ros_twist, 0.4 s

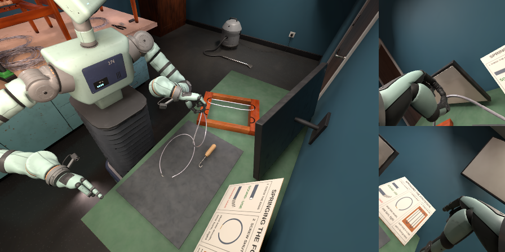R 483 -316 264, 70 18 -70, 67 18 72, 59, tips 13 -10 103, 13 87 105, 5 37 62. L 521 162 305, 59 16 -79, -62 -53 -57, 0, tips 14 -32 92, 16 -43 93, 6 -38 53. Base. Camera 831 -279 834, -43 50 -76, 75 66 1

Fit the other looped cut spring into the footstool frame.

right_twist: {linear: {x: 0.007, y: -0.017, z: -0.009}, angular: {x: 0.01, y: 0.01, z: 0.00}}
right_gripper: {position: 0.059}
right_thumb: {thumb_x: 0.000, thumb_y: 0.000, thumb_z: 0.000}
right_index: {index_x: 0.000, index_y: 0.000, index_z: 0.000}
right_middle: {middle_x: 0.000, middle_y: 0.000, middle_z: 0.000}
left_twist: {linear: {x: 0.007, y: -0.018, z: -0.001}, angular: {x: 0.02, y: 0.01, z: 0.00}}
left_gripper: {position: 0.001}
left_thumb: {thumb_x: 0.000, thumb_y: 0.000, thumb_z: 0.000}
left_index: {index_x: 0.000, index_y: 0.000, index_z: 0.000}
left_middle: {middle_x: 0.000, middle_y: 0.000, middle_z: 0.000}
cmd_vel: {linear: {x: -0.039, y: 0.075}, angular: {z: -0.049}}
